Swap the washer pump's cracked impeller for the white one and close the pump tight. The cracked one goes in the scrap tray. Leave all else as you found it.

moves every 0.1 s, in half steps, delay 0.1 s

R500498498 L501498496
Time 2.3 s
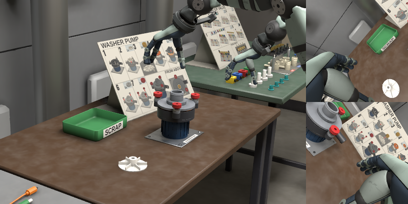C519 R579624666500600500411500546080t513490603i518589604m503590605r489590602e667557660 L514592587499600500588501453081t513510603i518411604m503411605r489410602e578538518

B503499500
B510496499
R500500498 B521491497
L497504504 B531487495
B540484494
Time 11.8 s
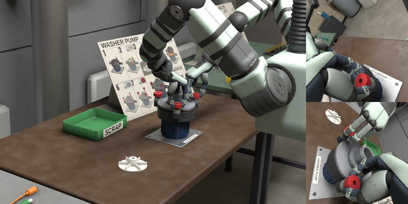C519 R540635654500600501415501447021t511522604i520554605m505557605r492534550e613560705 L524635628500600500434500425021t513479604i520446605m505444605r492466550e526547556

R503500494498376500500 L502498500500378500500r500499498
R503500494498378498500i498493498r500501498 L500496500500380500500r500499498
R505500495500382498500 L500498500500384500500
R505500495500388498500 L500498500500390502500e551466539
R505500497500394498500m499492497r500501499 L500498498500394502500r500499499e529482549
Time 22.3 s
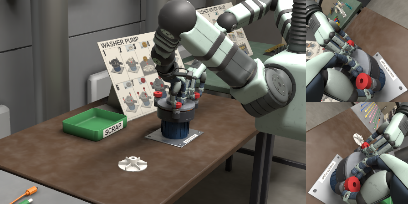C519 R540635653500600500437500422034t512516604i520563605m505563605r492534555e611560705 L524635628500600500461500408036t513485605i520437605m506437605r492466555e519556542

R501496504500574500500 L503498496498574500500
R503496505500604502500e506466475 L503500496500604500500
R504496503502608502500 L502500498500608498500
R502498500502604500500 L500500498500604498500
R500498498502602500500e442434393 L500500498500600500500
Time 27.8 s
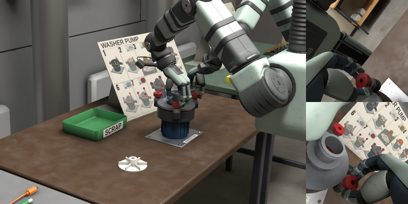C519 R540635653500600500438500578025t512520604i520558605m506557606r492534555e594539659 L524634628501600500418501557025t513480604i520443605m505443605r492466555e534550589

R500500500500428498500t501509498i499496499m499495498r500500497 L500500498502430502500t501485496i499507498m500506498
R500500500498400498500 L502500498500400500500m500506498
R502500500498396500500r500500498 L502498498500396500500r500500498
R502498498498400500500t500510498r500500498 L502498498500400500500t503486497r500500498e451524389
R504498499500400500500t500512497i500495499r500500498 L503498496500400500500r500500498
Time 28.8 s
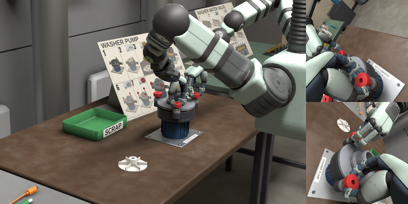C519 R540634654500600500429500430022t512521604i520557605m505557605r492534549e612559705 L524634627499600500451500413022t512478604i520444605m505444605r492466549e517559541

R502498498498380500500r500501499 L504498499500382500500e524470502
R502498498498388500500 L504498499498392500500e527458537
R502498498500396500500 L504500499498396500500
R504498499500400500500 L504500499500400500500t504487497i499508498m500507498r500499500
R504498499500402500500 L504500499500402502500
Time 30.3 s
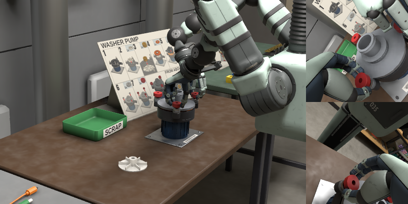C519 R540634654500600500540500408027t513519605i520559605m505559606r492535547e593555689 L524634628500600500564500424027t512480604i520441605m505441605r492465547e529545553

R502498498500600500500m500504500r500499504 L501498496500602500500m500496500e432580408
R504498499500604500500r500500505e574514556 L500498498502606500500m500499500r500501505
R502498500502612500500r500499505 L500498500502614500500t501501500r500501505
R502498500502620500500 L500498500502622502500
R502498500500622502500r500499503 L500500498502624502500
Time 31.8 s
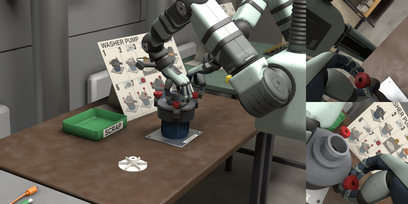C519 R540635653500600500435500576026t512519605i520559605m505559606r492533555e593539660 L524634628500600500417500556027t513481604i520441605m505441605r492466555e534550589

R500500500498436498500t500501500i500499500m500499500 L502500498500436502500t500497500i500503500e447510439
R502500500498400498500t501506499i499497499m500497498r500500499 L502500498500400502500i499502499m500502499
R504500499498396500500t501512498i499496499m500495498r500500498e562538646 L502498498500394500500t502492498i499504498m500505498r500500499
R504498501498400500500t500515496i499494498m500493497r500500497 L502498498500398500500t502491498i499505499m500506498r500500497
R504498501498400500500t499512497i499495499m500494498 L504498499500400500500
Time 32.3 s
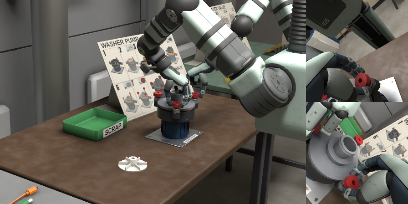C519 R540635653501600500404501529023t514521605i520557605m505557605r492534555e603542681 L524634627499600500400499501024t512479604i520444605m505442605r492466555e522553571

R504498501500398500500t499509498i499496499m500495498r500500498 L504496499500400500500t501492498i499505499m500507498
R502498500500394500500t499510497i499495499m499494498r500500498 L502496498500396500500r500500498
R502498498498386500500t499511497r500500498 L502496498500388500500r500500498
R502496500498380500500t499512496i499494498r500500498e482542525 L502498498500380500500t502490498i499505499r500500498
R502496500498374500500t499513496i499492498m500492497r500500498 L502498500500376500500t502489498i499506499m499507498r500500498e517492456
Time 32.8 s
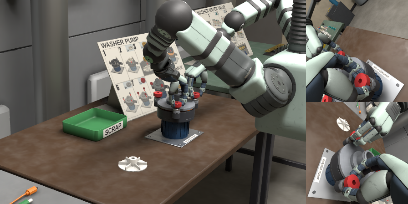C519 R540634654501600500427501432022t514522604i520557605m505557605r492534551e612560705 L524634627500600499450499414022t512478604i520445605m506443605r492466551e519556542

R500498500498378500500t498513496r500500498 L502498498500380500500t502487497m499508498r500500498
R500498500498388500500r500501498 L500498498500390500500i499506498r500499498
R500496500500396500500 L500498498500396502500i499507498
R500496498500400500500 L502498498498400502500m500509497r500499499
R500498498500402500500 L500500498498402502500e563446613
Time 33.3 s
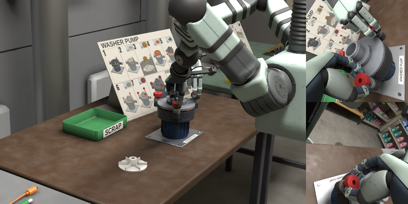C519 R540634654500600500521500402021t513522604i520556605m505557605r492534548e594558693 L524634628500600500547500412021t513477604i521444605m505443606r492465548e531543552

R500498498502398500500m500492498r500501499 L500500498498398500500e555468622
R499498496502392500500 L500500498498390500500r500499499e566482628
R499496494502408498500t499507498i500496499m500495499 L500500498500404502500t501493498i499504499m500505498
R501496496500450498500t500501500i500499500m500500499r500499501 L502498498500448502500t500499500i500501500m500501500r500500501
R501498496500504500500t499500500i500501500m500501500r500499501 L503498496500506500500t499500500i500499500m500499500r500501501
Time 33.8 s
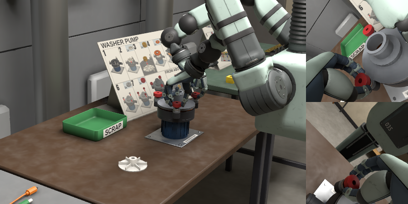C519 R540635654500600500588500452022t513521604i520556605m505557606r492535547e580552667 L524634628500600500598500479022t513478604i521445605m505443605r492464547e545538578

R501498496502564502500t499500500e527508573 L503500496500564500500t500501500i500499500m500499500
R502498498502598500500t499500500i500501500m500501500 L503500496502598500500i500499500m500499500
R502498498500606500500t500499500i499501500m500501500 L503500496502606498500t499501500i500499500m500498500e399548370
R502498498500602500500t501496500i499505500m500505500 L502498498502602498500t499504500i500496500m500495500
R502498498500600500500t501495500i500506500r500499503 L502498498502600500500t499505500i499494499m500494499r500501503
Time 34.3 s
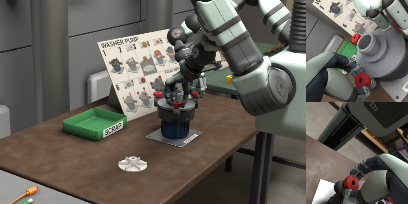C519 R540634654500600500541500409026t512520604i520558605m505559606r492534548e593555690 L524634628501600500565499424027t513480605i521441606m505440606r492465548e527546552

R504498499500600500500i500504500m500503500r500499505 L502498498502602502500m500496499r500501505
R504498501500604500500t500498500 L502498498502606502500t500502500i499498500m500499500
R504498501502612500500r500500504 L500498498502614500500m500501500r500500504e464556474
R502500498502620500500 L498498500502622500500r500500503
R500500498502622502500r500500502 L500498500502624500500
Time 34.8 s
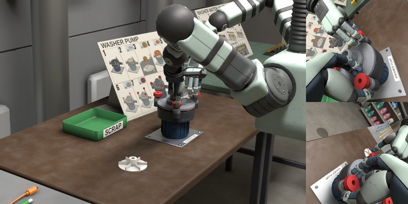C519 R540634654501600500447501415035t513515604i519563605m505563606r492533554e612556702 L524634627500600500473500404036t513484605i520437606m505436605r492466554e516561540

R500498500502618502500 L502500498500618500500
R502498500502612502500e488458451 L502500498500612500500
R500498500502606502500 L500498498500606500500
R500498500500600502500e447444400 L500500498500600500500
R500498498502600502500e432456394 L502500498500598500500
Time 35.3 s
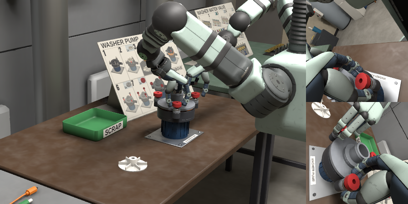C519 R540634654501600500400501500035t513515604i519563605m505563606r492533555e608543686 L524634628500600500404500473035t513485605i520437606m505436605r492466555e518556563

R501500496502604502500t500504500i500496500m500496500e422476390 L502500498500602500500t500496500i500504500m500503500
R499500496502610502500t500505500i500495500m500494500 L502500502502610500500t500495500i500506500m500505500
R500500498500594502500t500505500i500495500 L502498502500592500500t500495500i500506500
R503498496500552502500t500504500i500495500m500494500 L504498499500550500500t500495500i500506500m500505500
Rt500504500i500495500m500494500 L502498498t500496500m500505500
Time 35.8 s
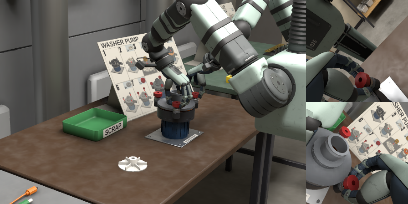C519 R540635653500600500432500573027t513519604i519559605m505558606r492533555e594539662 L524634628500600500414500552027t513481605i520442606m505441605r492466555e533551587

R500500498t500504500i500499500m500499499 Lt499500500i500501500m500505500
Rt500504499i500497499m500497498 Lt500497499i500504499m500501499
R502500498500478500500t501510497i500495498m500494497r500501498 L502500498500478502500t500491498i499507498m500503498r500500499
R502500500500434498500t502514496i499492498m500491497r500500497 L502500498500434502500t501486497i499509498m500505498r500500497
R502498500498402498500t501512497i499493498m500492497 L502498498500402500500t501489497i499506498m500504498
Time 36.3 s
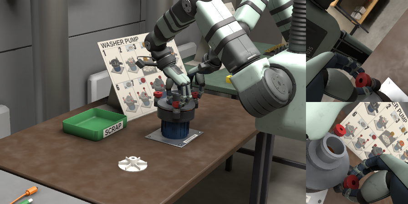C519 R540635653500600500428500570023t513521604i520557605m505557605r492534554e596539666 L524634628499600500412499548024t512480605i520444606m505443605r492466555e529551583

R502498498498394500500t499509498i499495499m500494498r500500498 L502498498500394500500i499506498m500504499
R504498499498398502500m500495498r500500498 L502498498500400500500r500500498e449526390
R504498499498400500500i500496499r500500498 L504496499500400500500t503490498m500505499r500500498
R504498499500398500500r500500498e548578607 L504496499500398500500
R504498499500394500500t499510497m500494498r500500498 L502498498500396500500r500500498
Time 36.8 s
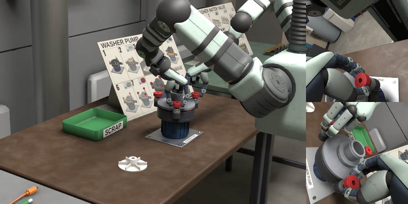C519 R540634654501600499401501484022t513521604i520556605m505557605r492534551e612553699 L524634627499600500410499457023t512479604i520444605m505443605r492466551e516557553

R504498499500386500500t499509498i499496499r500500498 L502498498500388500500i499506499r500500498
R502498500500378500500r500501498 L502498498500380500500
R502498500500376500500t500510498i499495499 L502498498500378500500t502488497i499507498r500499498
R502498500500382500500t500512497i499494499m500493498 L502498498500382500500t502487497i499508498m499506498e527470498
R502498500498388500500t500513496r500501499 L502498498500388500500t503486496m499507497e529458533
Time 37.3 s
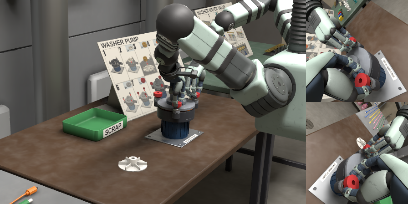C519 R540634654500600500464501407022t513522604i520556605m505557605r492535548e606560703 L524634627500600500491500400022t513478604i520444606m506442605r492466548e520555540

R502498500498394500500i499493498m500492497 L502498498500394502500r500499499
R502498498500400500500t499512497 L500500500498398502500m500508497
R502498498500402500500r499501499 L502500500498400502500i498509497r500499499e576434620
R500498498500400500500t498510498i499494499m501493498 L502500498498398502500t501489497i498508498m500506498e575456626
R501498496500392500500t498509498i499496499m501494498 L500500498500392500500t501491498i498507498
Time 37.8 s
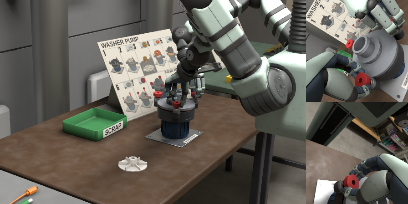C519 R540634654500600499555499416022t514522604i520556605m505557605r491536547e586554682 L524634628500600500576500434021t514478604i521444606m505443605r492464547e536540564

R501498496500408500500t499505499i500497499m500497499 L500498498500406502500t500495499i499504499m500503499
R501498496502450500500t500501500i500499500m499499500r501500500 L502498498500448502500t500499500i500501500m500501500
R500498498502506500500t500499500i500500499m499500500 L502500498500504500500t500499500i501500500m500499500
R502498498502564500500i500501500m500501500 L503500496500564498500t501500500i500499500m500499500
R502500498500598500500t499499500e551516613 L503500496500598498500t500500499i500499500m500499500e413524389
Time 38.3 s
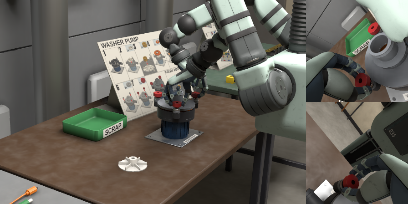C519 R540634654500600500587500450024t514521605i521557605m504558606r492536546e581552668 L524634628499600500597501476024t514479605i521443606m505442605r492464547e545538576

R502498500500604500500i499501500m500501499 L502500498502606500500t499501500i500499500m500499500
R502498498500600500500t500496500i499504500m500504500 L500498498502602500500t499505500i500496500m500495500
R504498499500600500500t500495500i500505500m500505500r500499504 L503498496502600500500t499506500i499493499m500494500r500501504
R504498499500600502500t500496500i500504500 L503498496500600500500t499504500i499495499m500496500r500502505
R504498501500604502500r500499504e576516557 L502498498500606500500i499498500m500499500r500502506
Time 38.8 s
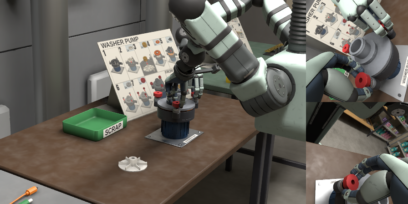C519 R540634654500600500505500400033t513516605i520562605m505562606r492536548e601556697 L524634627500600500533500406035t513484604i520437606m505436605r492465548e521554542

R504498501500612500500r500499505 L500498500502614500500m500501500r500501505
R502500500500618500500m501500500 L500498500502620500500i500501500r500500504
R500500498502622500500r500499504 L500498500502624500500
R500498498502620502500e513464472 L500498500502620500500
R502498500502612502500e485458455 L500500498500610500500
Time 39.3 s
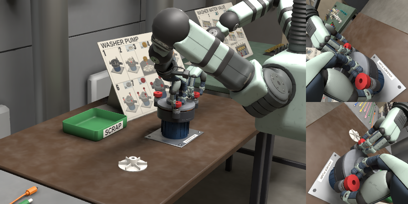C519 R540634654501600500416501446035t513515605i520563605m505563606r492534555e614553700 L524634627500600500434500425035t513485604i520437605m505437605r492466555e515560547

R500498500502604502500 L502500498500604500500
R500498498502600502500 L502500498500602500500
R500498498502600502500e433456390 L502500498500600500500
R501498496500604502500t500504500i500497500m500496500e424478395 L502498498500602500500t500497500i500503500m500503500
R499500496500610502500t500506500i500495500m500494500 L502500502500608500500t500495500i500505500m500505500
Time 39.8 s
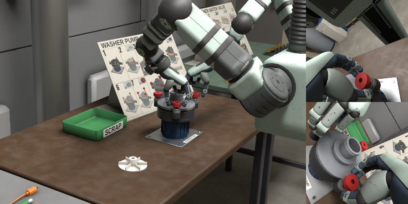C519 R540634654500600501406500535035t513515605i520563605m506563606r492534555e600541675 L524634627500600500400500509035t513485604i520437605m505437605r492466555e524553576

R500500498500594502500i500495500 L502498502500592500500
R500498498502552502500t500505500i500495500m500494500 L502498498500550500500t500496500i500505500m500505500
R502498498500496500500t500499500i500495500m500494500 L503498496500494500500t500496500i500505500m500505500
R500500498498442498500t500499500i500495500m500499500e527506571 L502500498500438502500t499499500i500505500m500505500
R502500498498408498500t500504499i500499500m500497499 L500500498500404502500t500497499i500501499m500501499
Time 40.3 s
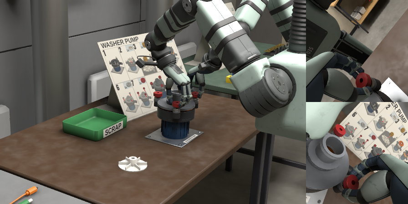C519 R540634653500600500429500570025t513519605i520557606m506557606r492534555e596540667 L524634628500600500412500548025t512481605i520443606m505443606r492466555e529551583

R502500498498398500500t501510498i499497499m499495498r500500499 L500500498500394500500t502491498i499502499m500503498r500500498e427528387
R505500497498396500500t501516496i499494498m499493497r500500497 L503500496500394500500t503486496i499505498m500505497
R504500499498398500500t501515496i499492498m500492497 L504498499500394500500i499506499m500508498r500500497
R504498499500396500500 L504498499500394500500t501492498i499504499m500506498
R504498499500394500500r500500498 L502498498502392500500r500500498
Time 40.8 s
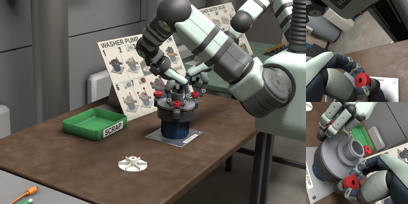C519 R540634654501600500401501487022t513522604i520557605m505556605r492534553e612553699 L524634627499600499410499456022t513478604i520444605m505443605r492466553e517557553

R505498497500392500500r500500498e514560553 L502498498502390500500r500500498
R502498498500392500500r500500498 L502496498500390500500t501490498i499504499r500500498
R502498498498392500500 L502498498500390500500t502489498i499505499m500506498r500500498
R504498499500394500500r500500498 L502498498500390500500t502487497i499506499m500507498r500500498
R504498499500394500500 L502498498500390500500r500500498e530456527
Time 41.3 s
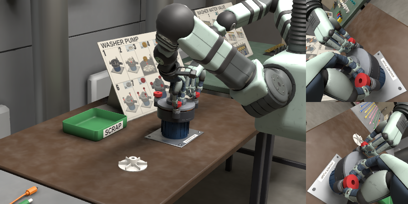C519 R540634654500600500454500411022t512522604i520556606m506556606r492534550e608562705 L524634627500600500487500401022t513478604i520444605m505443605r492466550e521555539

R502498498500398500500 L502498500500394502500m499508497r500499498
R502498500500408498500t501510498i499494499m500494498 L502500500500406502500t501491498i499505499m499506498
R504498501500442500500t500504499i500498499m500498499 L502500500500440502500t500497499i500502499m500502499r500500501
R504498501500486500500t499500500i500501500m500501500r500500501 L500498498500482500500t499500500i500499500m501499500
R502498498500536500500t500499500 L500498498500536498500t500501500
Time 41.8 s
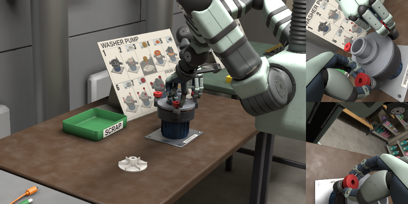C519 R540634654500600500525500403023t512521604i520557606m506557606r492534549e595558695 L524634628499600500558501418023t513478604i520443605m505442605r492466548e530543553

R502498498502576500500t500499500i500501500 L502500498500578498500i500499500m500499500
R502498498502598500500t501499500m500501500e570526558 L500500498500600500500t500501500i500499500m500499500
R504498499500604500500t501497500i500503500m500503500 L500498498500608500500t499503500i500497500m500497500
R504500499500606500500t501495500i500505500m500506500r500500502 L502498498502612500500t499505500i500495500m500495500r500500502
R504498499500608502500r500500503 L502498498502612500500t499504500r500500504
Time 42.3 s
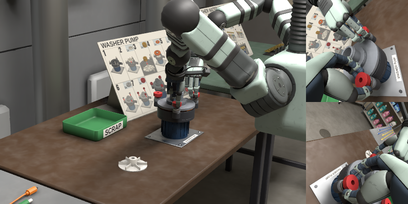C519 R540634654501600500453501412029t512518604i520560606m506560606r492534550e611562706 L524634627500600499486499401029t513481604i520440605m506439605r492466549e519557540

R502498498502606502500t500498500r500500504 L500498498502610500500m500498500r500500505e480514551
R500498500502606502500r500500504 L500500500500612500500
R500500500500604500500m500500499 L500500500500608500500m500501500
R500500498500604502500e451432417 L502500498500608500500i500501500r500500501
R500498498502602502500 L502500498500604500500
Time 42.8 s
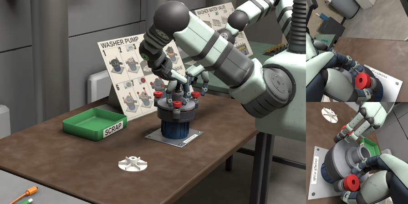C519 R540634654501600500401501488036t513515604i520563606m506564605r492534555e609550695 L524634628499600500409499458035t513484604i520436605m505436605r492466554e518556559

R500498498502602502500i500499500 L502498498500604500500r500500501
R501498496502604502500t500504500i500495500m500496500 L502498498500606500500t500496500i500504500m500504500
R501498496502606502500t500505500i500494500e435480372 L502498500500608500500i500506500m500505500
R500498498500580502500t500505500i500494500m500496500 L502500500498582500500t500496500m500505500
R502500498500538502500t500505500i500494500m500496500 L502500500498538500500t500496500i500506500m500505500
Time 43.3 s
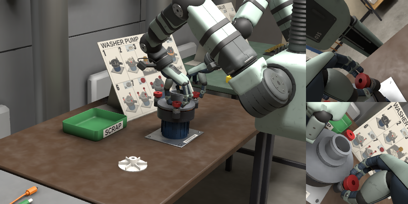C519 R540634653500600500430500571028t513519605i520559606m506560605r492534555e593540663 L524634628499600500413499550028t513481604i520441606m505440605r492466555e534550588

Rt500504500i500494500m500496500 Lt500496500i500506500m500501500
Rt500499500i499498500m500496501 Lt500501500i499502500m500501500
Rt500502500i499496499m499500500 Lt500495499i499504499m500504499r500500499
Rt500508498i499494498m500498499r500500499 Lt501490498i498506498m500507498r500500497
R502500498500490500500t501514497i499492498m500496498r500500497 L502500500500490500500t501486496i499508497m500508497
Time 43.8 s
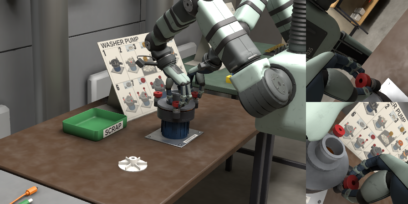C519 R540634653500600500437500577024t513520605i520556606m505558606r492534555e593540662 L524634628500600499418500557024t513479604i520443606m505442606r492466555e535550589

R502500500498448498500t501516496i499491498m500494498 L502500498502448500500
R502500500498408498500i498491497 L502500498502408500500t501486496i499509497m499508497r500500498
R504500501498396500500i498490497m500493498r500500498 L502498498500394500500i499508498r500500498
R504500501498398500500m500494498r500500498 L502498498500398500500t503486497r500500498
R504500501498398500500r500500498e561572635 L502498498500400500500r500500498
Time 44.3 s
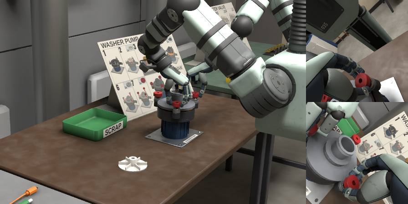C519 R540634653500600500403500526021t513521605i520555606m505556605r492534552e605546687 L524634627500600500400500498022t511478604i520444605m505443605r492466551e520554566

R504498501498400500500 L502498498500400500500
R504498501498396500500r500500498 L502498498500396500500i498509498r500500498
R502500500500388500500 L502498498500390500500
R502498500500380500500 L502498498500382500500
R502498500498378500500r500501498 L502498498500378500500r500499499
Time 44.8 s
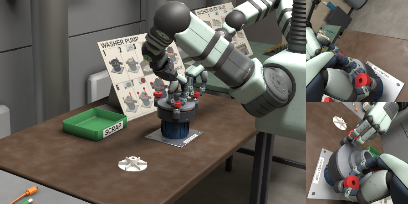C519 R540634654500600500424500436021t513522605i520555606m505556605r492534549e613561706 L524634627500600500445500417022t512478604i520444605m505443605r492466549e518558542

R502498500498380500500e436510482 L502498498500380500500
R502498500498386500500 L502498498500386500500
R500496500498394498500 L502498498500396500500r500499499
R500496500500398500500r499501499 L502496498498400502500e561432587
R500496498500402500500 L502496498498402502500e562444607
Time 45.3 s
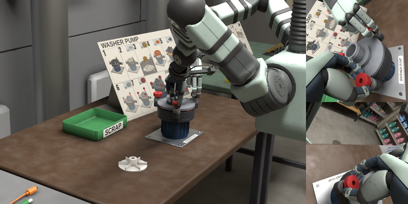C519 R540634654501600499516499401021t513522605i520555606m505557605r492535547e595558695 L524633628500600500543500409022t513478604i520444606m505444605r492465548e529545550

R500496498500400500500 L502498498498398502500e556462618
R498496498500394500500 L502498500500392500500e563476626
R499496496500398500500 L502498500500396500500
R503496496500438500500 L502496500500436502500
R504498499500476500500 L504498501500476502500
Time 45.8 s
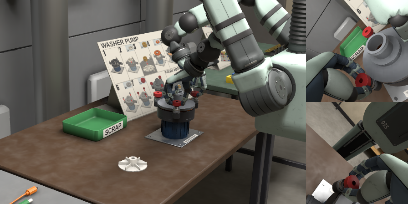C519 R539633653501600499588499452021t512522605i520555606m505557605r491536546e581551667 L524633628500600500597500477022t513479604i520444606m504444605r492464547e544538576

hold
L502500500
hold
Lt500486496m501506498
R502492498 L502492498
